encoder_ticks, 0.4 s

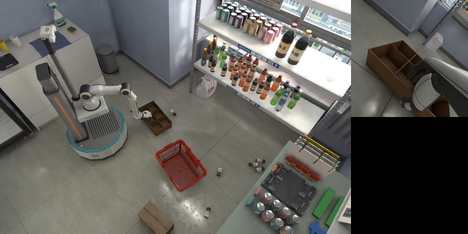R joints 19 85 93 -32 -42 13, 561 -57 114, 0 1 -100, 92 38 1, 60, tips 21 25 177, 33 107 178, 9 107 178, -14 57 93, -30 54 83. Torso joints 201. Base. Camera 158 -1621 2333, 27 52 -81, 89 -45 1
2260,3015,3111,1682,1569,2200,60,21,25,177,33,107,178,9,107,178,-14,57,93,-30,54,83,201,0,0,2048

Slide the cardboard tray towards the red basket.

2261,2875,3238,1662,1582,2214,90,21,8,177,33,124,178,9,125,178,-14,57,94,-30,55,84,201,0,0,2048
